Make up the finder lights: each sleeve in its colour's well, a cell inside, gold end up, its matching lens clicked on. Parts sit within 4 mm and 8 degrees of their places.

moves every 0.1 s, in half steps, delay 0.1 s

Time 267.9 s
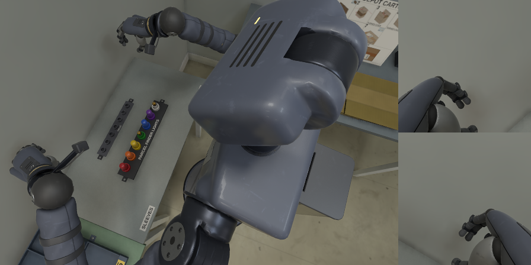C570 R437644385465593514414462533037t515521624i523573625m507573625r491540566l479539559e535657395 L386645282468593519579537452036t515479624i524428625m507427626r490459565l479461560e434643188

hold
B499500496
B497500489
B495500481
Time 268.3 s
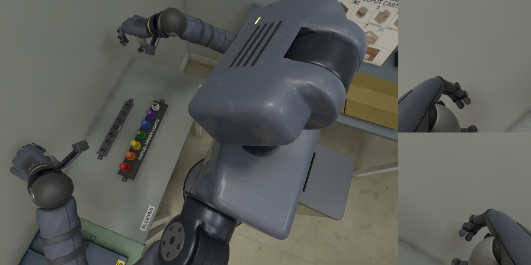C570 R439645386465593514414463534037t515521624i523573625m507573625r491540566l479539559e537657395 L387645283469593520579537451036t515479624i524428625m507427626r490459565l479461560e434643189

B493500474
R504500501 L502498502 B491500467
R504500501 L502498502 B489500459
B487501452
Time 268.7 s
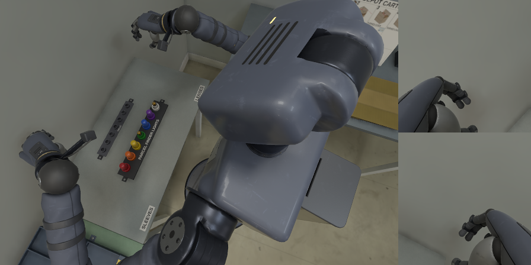C570 R454645393467593517418463543037t515521624i523573625m507573625r491540566l479539559e552657393 L392645296471593523574537444036t515479624i524428625m507427626r490459565l479461560e429643197

L502500502 B485501446
R502498502 B484501442
B483501437
R502500500 B482501432
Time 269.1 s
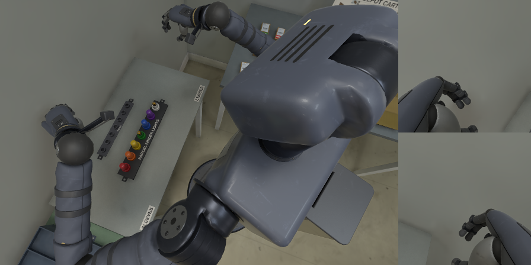C570 R482644402470593523426463556037t515521624i523573625m507573625r491540566l479539559e579657384 L404645317475593527563537432036t515479624i524428625m507427626r490459565l479461560e423643214

B480501427
L502498500 B479502424
B478502420
R504498497 B478502419
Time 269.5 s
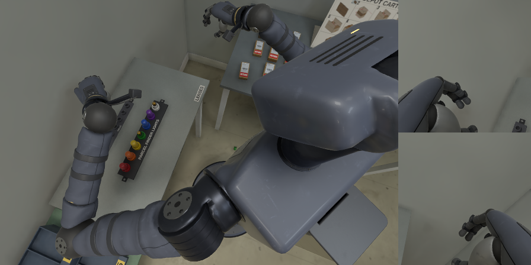C570 R521645406476593529441463572037t515521624i523573625m507573625r491540566l479539559e611657366 L426645342482593532545537419036t515479624i524428625m507427626r490459565l479461560e420643236

B477502419
B477502418
B477502417
B478502417
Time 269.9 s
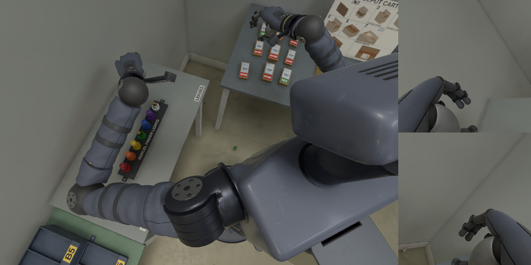C570 R563645400484593534461463584037t515521624i523573625m507573625r491540566l479539559e640657339 L454645361491593536524537410036t515479624i524428625m507427626r490459565l479461560e423643261

L500500500 B478502419
B478502421
B479502423
B480502427
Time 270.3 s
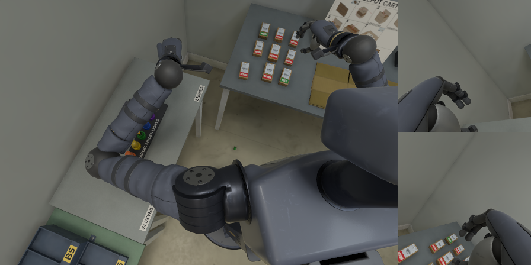C570 R601645384493593537483462591037t515521624i523573625m507573625r491540566l479539559e661657306 L486645373499593537501537407036t515479624i524428625m507427626r490459565l479461560e432643283

B481502431
R498500502 B482502436
B484502441
L498500500 B486501447
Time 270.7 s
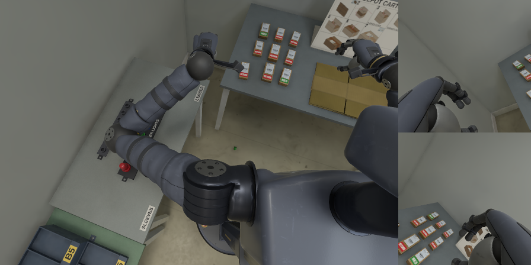C570 R631645362501593538503462593037t515521624i523573625m507573625r491540566l479539559e672657277 L517645376508593536481537409036t515479624i524428625m507427626r490459565l479461560e442643299

B487501452
R496500501 L496500501 B489501458
B491501464
B493501472
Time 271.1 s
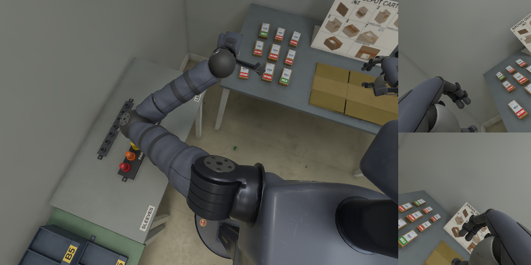C570 R645644348506593537514462592037t515521624i523573625m507573625r491540566l479539559e675657257 L533645376512593535470537412036t515479624i524428625m507427626r490459565l479461560e451643309

R498500502 B494501479
L498502500 B496501487
R498500502 L496502501 B499501494
L496500501e494492499
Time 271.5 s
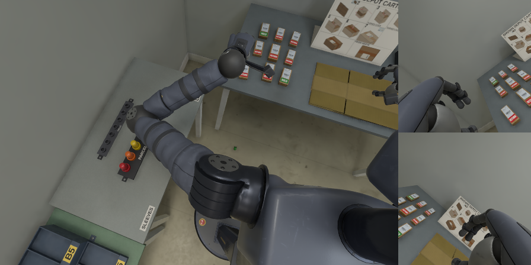C570 R648644344507593537517462591037t515521624i523573625m507573625r491540566l479539559e676657250 L537645375513593535467537413036t515479624i524428625m507427626r490459565l479461560e453643311

hold
hold
hold
hold
